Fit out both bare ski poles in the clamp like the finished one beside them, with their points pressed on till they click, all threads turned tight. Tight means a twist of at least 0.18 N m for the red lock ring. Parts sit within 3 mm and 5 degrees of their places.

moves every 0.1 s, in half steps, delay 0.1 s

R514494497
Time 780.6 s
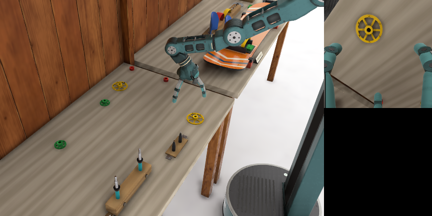C540 R533733565500600500403500523148t500416653i573542653m427542653e579652556

R507488497501494503500t500506500i495497500m505497500
R495480497502484508500t500512500i490494500m510494500
R480470494504470512500i490494500m510494500
R465460491506458516500t500509500i491495500m509495500
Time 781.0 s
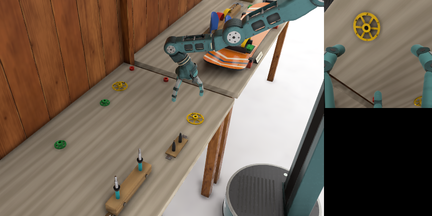C540 R530732565497600501401497515135t500424653i566538653m434538653e579651555

R453450488507448519500t500506500i491495500m509495500
R449444483509440518500t500505500i491495500m509495500
R449438478511434517500t500505500i491495500m509495500
R455436470512434515500t500507500i491495500m509495500
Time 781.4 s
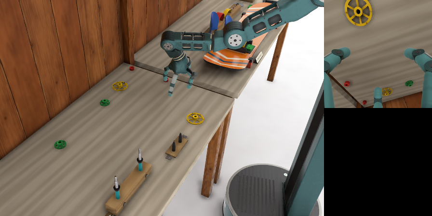C540 R518721562484599502404485475113t500433653i555532653m445532653e578651550

R462438463512436511500t500508500i491495500m510495500
R468440457512436503500t500508500i490494500m510494500
R476442450511434498500t500508500i490494500m510494500
R484448444511434495500t500508500i490494500m510494500
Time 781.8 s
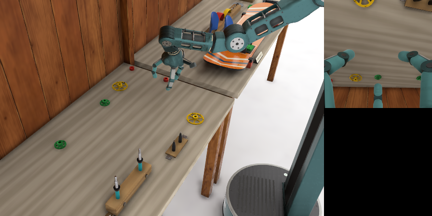C540 R508708554478598501428484432091t500442653i544526653m456526653e577651543

R495452439510434492500t500508500i490494500m510494500
R507456435511434488500t500508500i489494500m511494500
R515462433507434486500t500511500i489494500m510494500
R521468432506434484500t500512500i495497500m505497500
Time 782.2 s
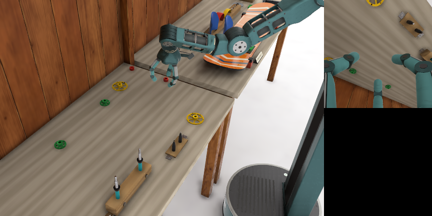C540 R507698541485599499468494406066t500451653i533519653m468519653e577650534

R525474437506440484500t500512500i496498500m504498500
R528478444504446486500t500509499i498499499m502499499
R524484456503458488500t500510497i485491494m515491494
R519492472501472491500t500503500i499499500m501499500
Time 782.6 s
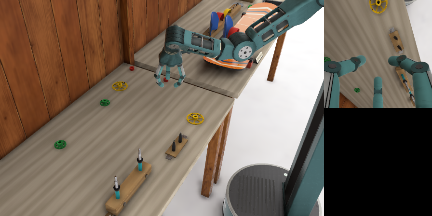C540 R511693527497600498509499400049t500465652i527516652m473516652e579651526

R513496487499486494500t500505499i494497498m506497498
R508500498498494499500t500514496i488493494m512493494
Rt500501500i504503501m496503501
Rt500497502
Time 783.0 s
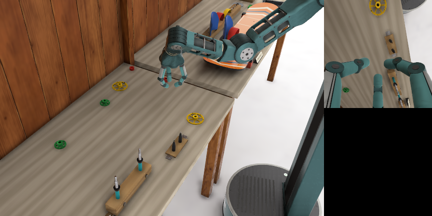C540 R513692525500600498519498402024t500476650i516509648m484509648e580652524

hold
hold
Rt500499500m498501501
R509500501
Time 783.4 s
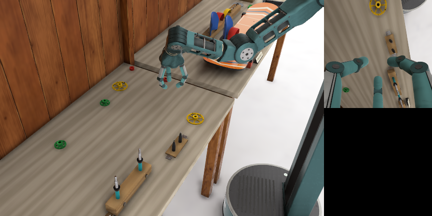C540 R513692525500600498519498402044t500470653i526515652m474515652e580652524

hold
hold
hold
R514516507
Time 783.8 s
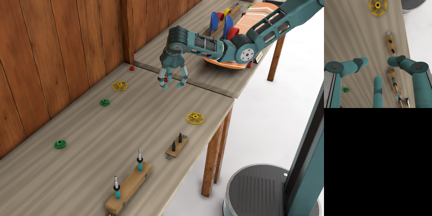C540 R513692525500600498519498402045t500469652i526515652m473515653e581652524

R525536517
R536560529500498500500
R545576537500496500500
R555594544500496500500
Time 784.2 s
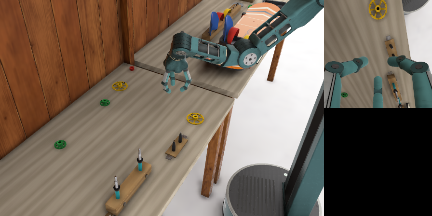C540 R518701529501600498520498402045t500469652i526515652m473515653e585658526

R559604544500496500500
R562608548500496500500
R562610548502496501500
R562608548502496501500
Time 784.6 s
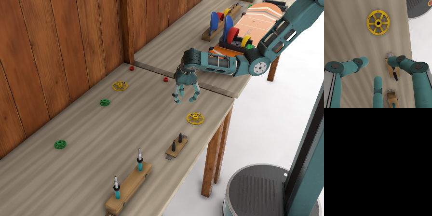C540 R530723539501600498523498403045t500469652i526515652m473515653e599672533

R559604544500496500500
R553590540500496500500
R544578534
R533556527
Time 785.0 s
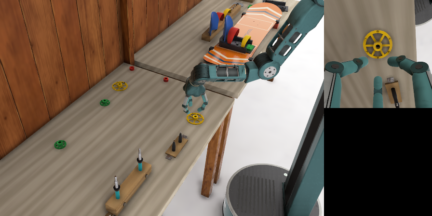C540 R541744548501600498526498403045t500469652i526515652m473515653e612680538

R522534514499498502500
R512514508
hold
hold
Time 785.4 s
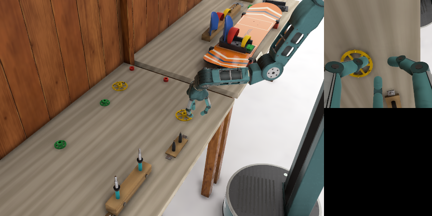C540 R545751551501600498527498404045t500469652i526515652m473515653e616682539

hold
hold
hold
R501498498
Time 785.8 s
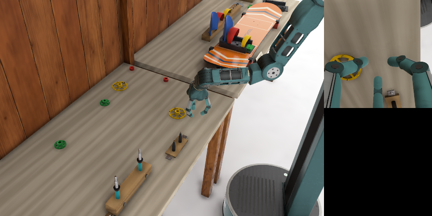C540 R545751550500600498527498404045t500469652i526515652m473515653e617682540

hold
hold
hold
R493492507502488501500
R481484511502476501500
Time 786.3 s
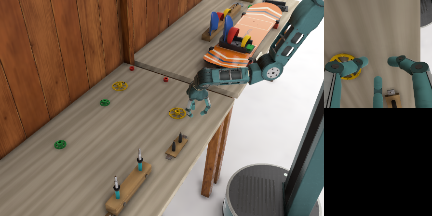C540 R544751550500600498527498404045t500469652i526515652m473515653e616682539

R467484517502462501500
R457488522502450501500
R451498527502442501500
R447506529501438503500
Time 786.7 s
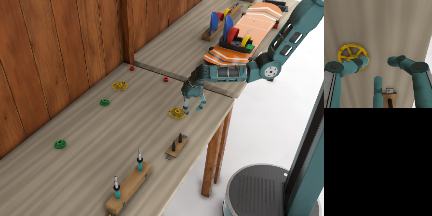C540 R537748553501600499551499414045t500469652i526515652m473515653e614681541

R450512529501442503500
R455512525502448501500
R469510518502462501500
R482506512501478503500
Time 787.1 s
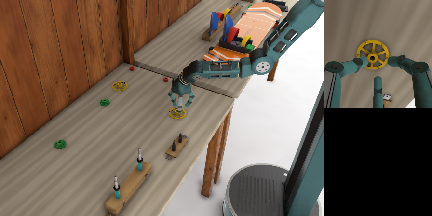C540 R526750559500600500582500443045t500469652i526515652m473515653e607677545

R495502504499490502500
R502498501
hold
hold
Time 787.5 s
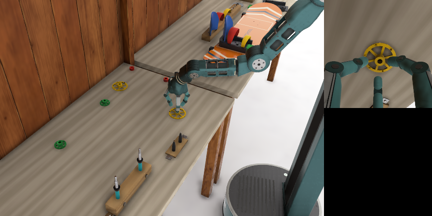C540 R523751561500600500588500452045t500469652i526515652m473515653e604676546

R504500501
hold
R506508499500494500500t500505500i497498500m505497500
R508520498500486500500
R510528499500482500500i496498500
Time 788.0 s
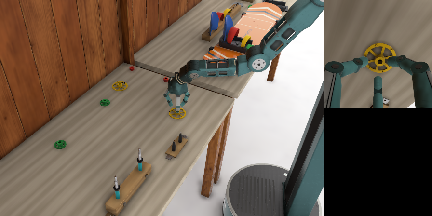C540 R523751561500600500588500453044t500470652i526515652m474515653e604676546

R510528499500482500500t500505500i496498500m505497500
R508522498500486500500t500505500m505497500
R506516499i496498500m505497500
R506508499t500505500i496498500m505497500
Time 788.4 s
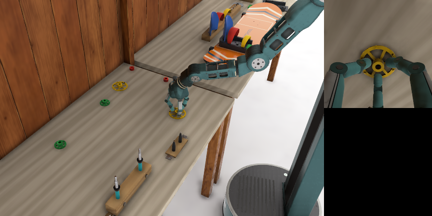C540 R524757560500600500593500464031t500477652i522512652m480512653e604676547

Rt500505500m505497500
Ri496498500m505497500
Rt500505500i496498500m505497499
Rt500501500i499500500m502499499
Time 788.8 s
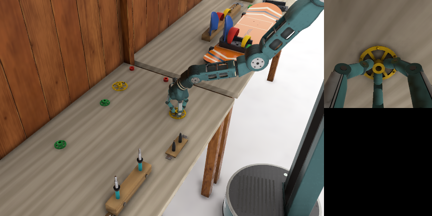C540 R524759560500600500594500465022t500482653i518511652m485509653e603675547

Rt500505498i494497497m508495496
Rt500510495i488493494m514492492
Rt500514493i484491491m518489489
hold
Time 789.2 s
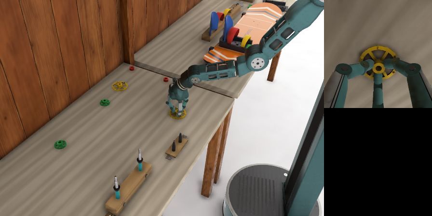C540 R524759560500600500594500465019t500483653i517510652m486508653e604675547

R504492501500504500500t500511495i487493493m515491492
R504478501500508500500t500508496i490494495m512493493
R512462518499516502500
R527448547502524501500
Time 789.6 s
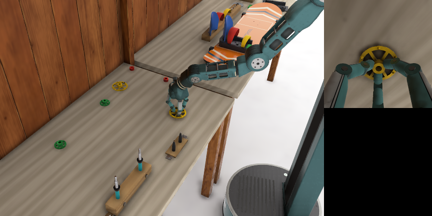C540 R524757560500600500593500462019t500483652i517510652m486508653e604676547

R541438575500530500500
R550432591500534500500t500510496i488493494m514492493
R555430601500538500500t500511495i486492493m515491492
R556432604500540500500t500512494i485491492m517490490
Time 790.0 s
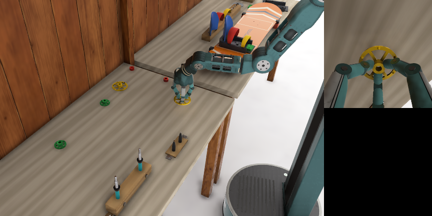C540 R531744574499600500583500444019t500483652i517510652m486508653e612680550

R556436604501542498500
R556436604501542498500
R556434604501540498500
R556434607501538498500
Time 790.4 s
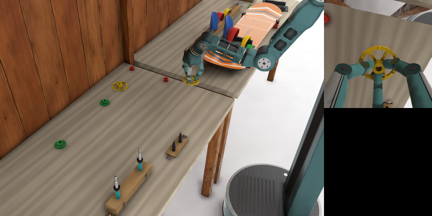C540 R542730596499600500562500422018t500483652i517510652m486508653e616680556

R556438604501536498500
R551442596500530500500
R543454579500522500500t500510495i487493493m515492492
R531468554501516498500t500508497i489494495m512493494
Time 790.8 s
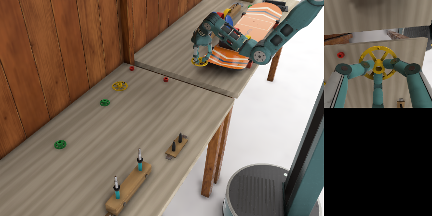C540 R553717618499600500540500408018t500483652i517510652m486508653e615678565

R517482528501508498500t500508496
R508494510
hold
hold
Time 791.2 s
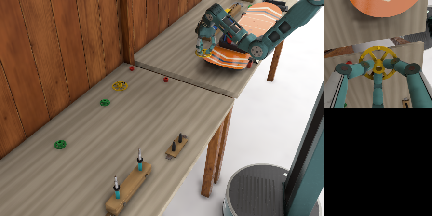C540 R557712626500600500533500406019t500483652i517510652m486508653e614676569

hold
hold
R504502498
hold
R503502499
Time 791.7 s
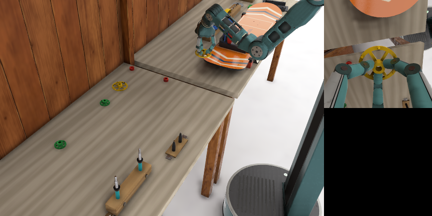C540 R557712626500600500534500406019t500483652i517510652m486508653e614676569

hold
hold
hold
B500500504
B500500512
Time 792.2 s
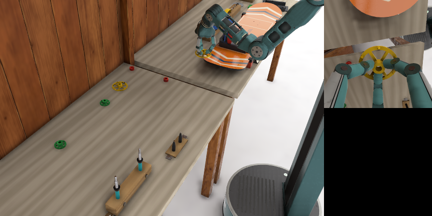C540 R557712625500600501534500406019t500483652i517510652m486508653e614676569

B500500521
R502500497 B500500530
B500500538
B500500545
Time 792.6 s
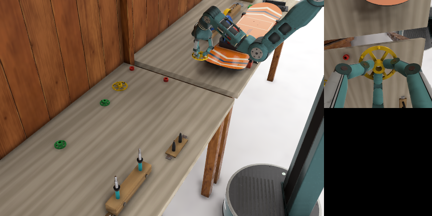C540 R551712618500600500540500408019t500483652i517510652m486508653e612676566

B499500551
B499500558
B499500564
R494504498 B501500571
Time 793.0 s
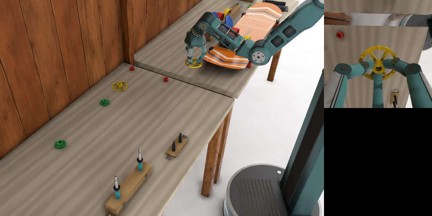C540 R541712598500600500554501416019t500483652i517510652m486508653e608675558

B501500575
B501500578
B500500581
B500500583
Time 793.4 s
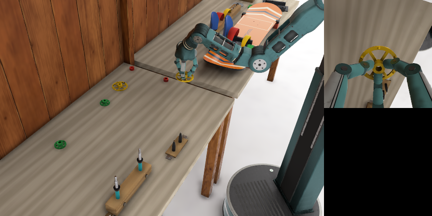C540 R529713568500600501571500430019t500483652i517510652m486508653e604675544

B500500585
R500500500 B500500584
B500500584
R498500499 B500500583
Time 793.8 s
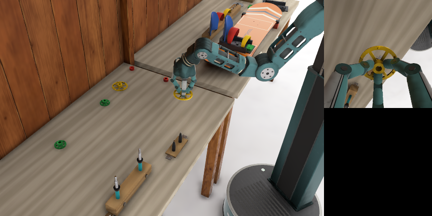C540 R527712533500600500586500450019t500483652i517510652m486508653e605675529

B500500581
B500500576
B500500572
B500500567
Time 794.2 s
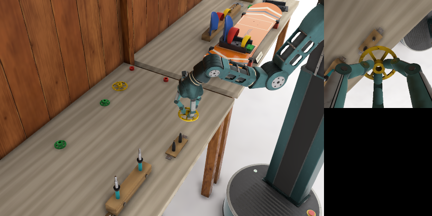C540 R532712500500600501596500471019t500483652i517510652m486508653e608675514

Rt500508497i488494494 B500500563
R505500503 B499500557
B499500549
B499500541
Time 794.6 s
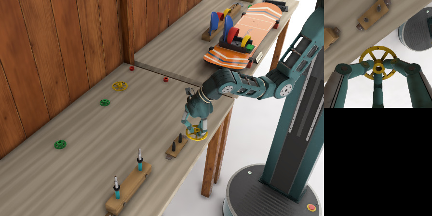C540 R538713476500600501599500489019t500483652i517510652m486508653e615676504

B500500533
R498502506 B501500525
B501500516
R493504503 B500500507
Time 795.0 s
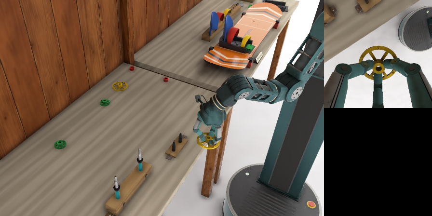C540 R546712466499600500600501498019t500483652i517510652m486508653e619676499

B504500498
B514500490
B528500480
B541499472
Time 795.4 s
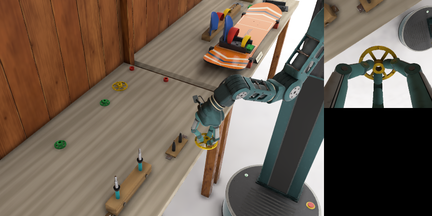C540 R544712466499600499600501497019t500483652i517510652m486508653e617676496

R491508484 B552498465
B559498462
B563498460
B565498459
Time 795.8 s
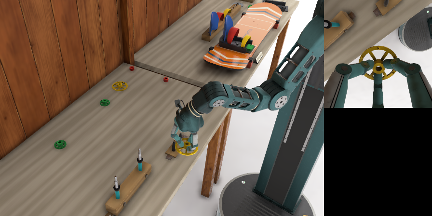C540 R523713458500600501599501487019t500483652i517510652m486508653e601675485

B562498459
B558498462
R504500498500502500500 B550498467
B539499475
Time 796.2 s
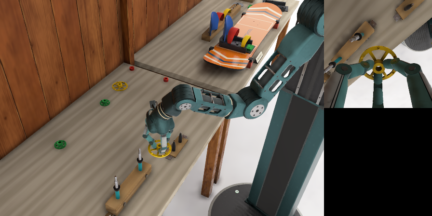C540 R499712456500600500597500475019t500483652i517510652m486508653e579675472

R501500503500500500500 B526499484
B513500493
hold
hold
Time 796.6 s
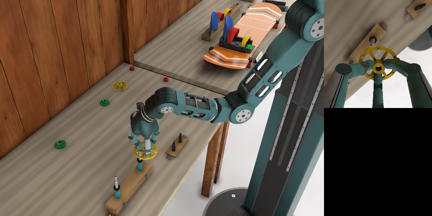C540 R489713455500600501596500471019t500483652i517510652m486508653e568675466

R506496499
hold
hold
hold
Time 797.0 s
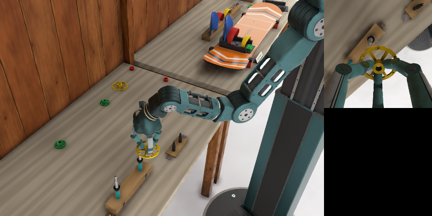C540 R491712455500600500596500471019t500483652i517510652m486508653e568675466

hold
hold
R502498501
hold
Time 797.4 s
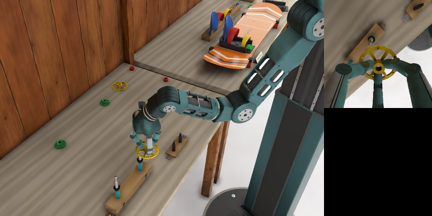C540 R491712455500600500596500471019t500483652i517510652m486508653e568675466

R496502502
R488506514
R478510529
R472514539500498500500
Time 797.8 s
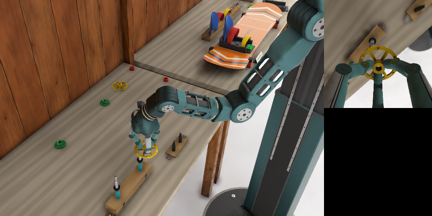C540 R489713457500600501596500471019t500483652i517510652m486508653e568675467

R468516541
R475514534
R484508521
R492502509
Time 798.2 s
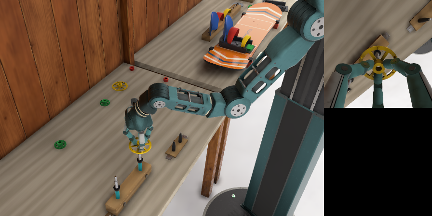C540 R483716465500600500596500472019t500483652i517510652m486508653e564673470

hold
hold
hold
hold
